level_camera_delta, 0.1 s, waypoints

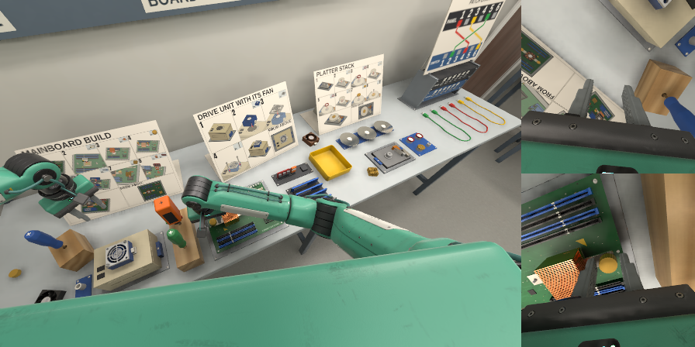R -168 683 283, 0 100 1, -96 1 -29, 33. L -523 582 275, -1 100 -1, -56 -1 -83, 42. Base. Camera 1582, 0 81 59, 100 0 0

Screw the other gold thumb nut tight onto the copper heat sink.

R500499498499449500503 L500500500500501500500 B500500500
